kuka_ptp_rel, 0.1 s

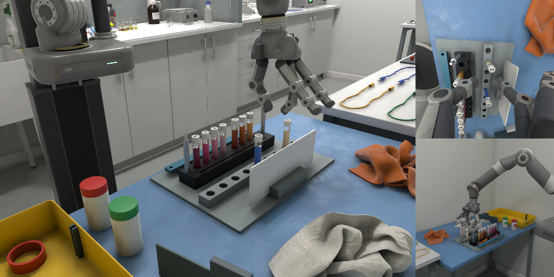R joints -40 39 -9 90 -10 53 7, 597 341 150, 12 1 -99, 98 18 12, 26, tips 0 -26 176, 30 121 160, 0 24 178, -30 121 160. Torso joints 775. Camera 1157 -250 435, -75 51 -42, 57 82 -2

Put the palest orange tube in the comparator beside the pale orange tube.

PTP_REL {A1 -0.01, A2 1.26, A3 0.15, A4 -1.79, A5 0.00, A6 0.44, A7 0.07}
GRIP(26.6)
SET_index({index_x 0.0, index_y 1.4, index_z -0.5})
SET_ring({ring_x 0.0, ring_y 1.4, ring_z -0.5})
